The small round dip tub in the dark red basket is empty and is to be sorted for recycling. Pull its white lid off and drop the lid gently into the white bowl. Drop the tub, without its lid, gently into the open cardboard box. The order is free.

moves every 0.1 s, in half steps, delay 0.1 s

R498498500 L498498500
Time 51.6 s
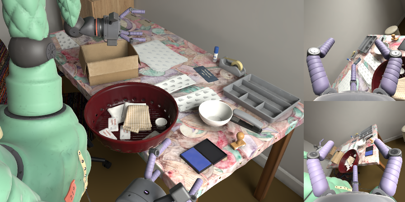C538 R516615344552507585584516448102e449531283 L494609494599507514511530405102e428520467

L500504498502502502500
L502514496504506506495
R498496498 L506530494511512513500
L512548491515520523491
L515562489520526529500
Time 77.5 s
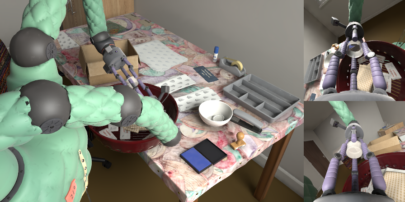C538 R485655472443466575580499560042e484609382 L482654476557534425420501440043e439548501

hold
hold
R498496498500500498519
hold
hold
hold
L496496498500502500500
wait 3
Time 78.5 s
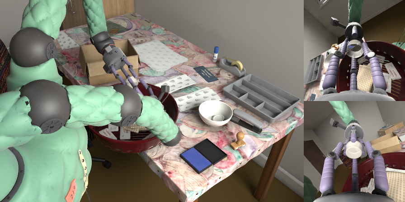C538 R485655472443466575580498560061e484609382 L482654476556534425420501440043e439548501

R502500492500500500506 L496498504500496500500
R511506479 L493498518502492502500
R528516456500500500513 L484500541502482506500
R546526431 L476502569504472508500
R554530423502500500512 L469504590505462510500
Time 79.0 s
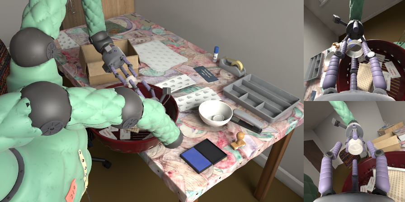C538 R488657468443466575580498560080e487611378 L480654481560536429424500436043e436547502

R547526433 L465504602507458512500
R530516456500500500500 L464506606507456514500
R513506477 L462506608507456514500
L462506608507456514500
R498498496 L462504608507454512500
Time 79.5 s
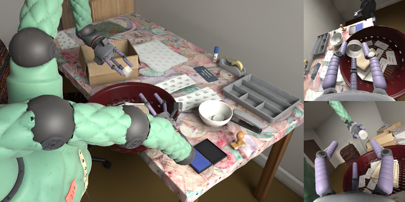C538 R496662458443466575580498560086e489616372 L474656500574544449444498417043e428546502

L462504608509454512500
L460506608509456514500
L460506608507456514500
L460506608507456514500
L460504608507454514500
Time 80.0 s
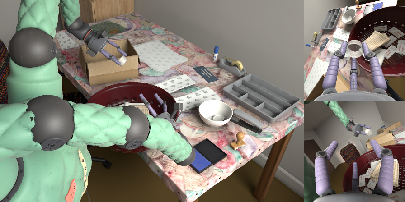C538 R496662457443466575580498560086e489616372 L466658524582553477474498403043e422545502

L460504606507454514500
L460504606507454512500
L460508606509456512500
L460510608509456514500
L460514606507454514500
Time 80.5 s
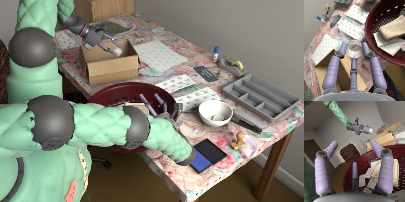C538 R496662458443466575580498560086e489616372 L458659548579561506507502400043e418545502

L460518606507454514500
L459522604507454514500
L459526604507456514500
L459530600507456514500
L459536598507456514500
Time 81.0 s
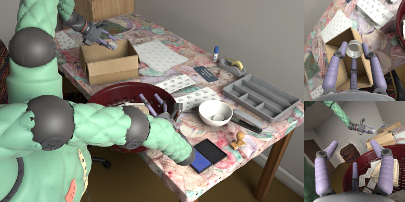C538 R496662458443466575580498560086e489616372 L450664571566567533538508408043e418549504

L461538596509454514500
L466536584507460512500
L473530561507468510500
L482518539504480508500
L491508517502490504500
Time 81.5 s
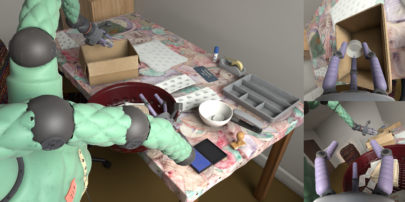C538 R496662458443466575580498560086e489616372 L442672591547570553562516424043e420557508

hold
hold
hold
hold
L500514504
L505536512500498500500
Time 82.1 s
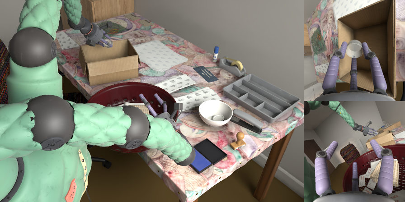C538 R496662458443466575580498560086e489616372 L441674593543571556565518427043e420558509

L509570522
L516598531
L518616537502498500500
L518622539502496500500
L516616535
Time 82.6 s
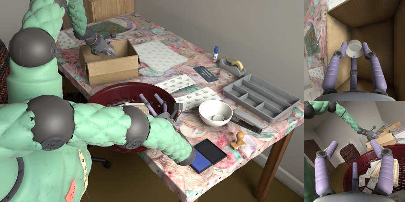C538 R496662458443466575580498560086e489616372 L444692599543571556566518427043e421574514

L516602529
L511572519
L507544512502498500513
L502518504
hold
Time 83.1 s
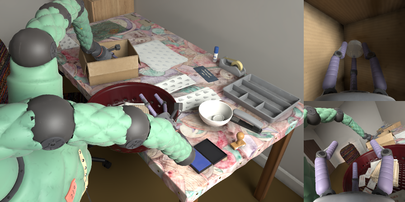C538 R496662458443466575580498560086e489616372 L447710605542571557567518428043e423597516

L498498498500500500500
hold
hold
hold
hold
L496482492
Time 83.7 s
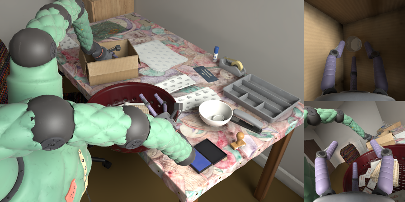C538 R496662458443466575580498560086e489616372 L447711605542571557567518428056e423598516

L491464486
L483434477
L476408469
L472390463
L472382459
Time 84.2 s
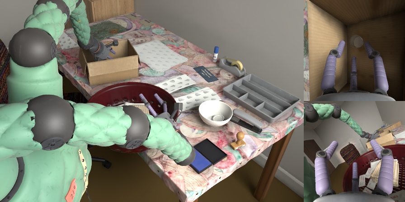C538 R496662458443466575580498560086e489616372 L445700601541571557568518429056e422588515

L472380457
L472380457500502500522
L470382458
L472388459500502500531
L476408467498500500500
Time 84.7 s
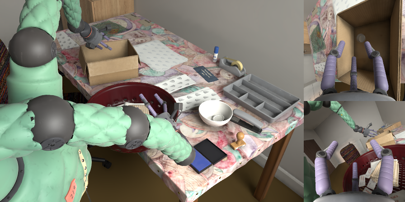C538 R496662458443466575580498560086e489616372 L439675593542570558567519428056e420562510

L483432477
L491462486
hold
hold
L498494498
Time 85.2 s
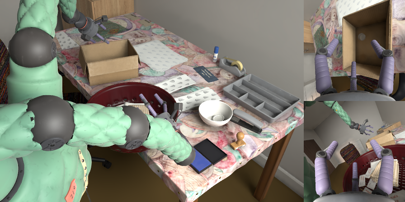C538 R496662458443466575580498560086e489616372 L436665589541571557567518428087e419550504

hold
hold
hold
hold
hold
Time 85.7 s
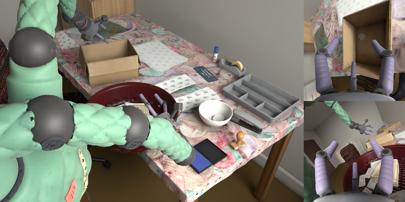C538 R496662458443466575580498560086e489616372 L436665589541571557567518428087e419549504

hold
hold
hold
hold
hold
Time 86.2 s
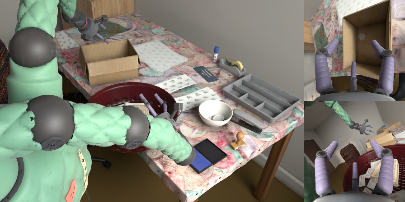C538 R496662458443466575580498560086e489616372 L436665589541571557567518428087e419550504

done
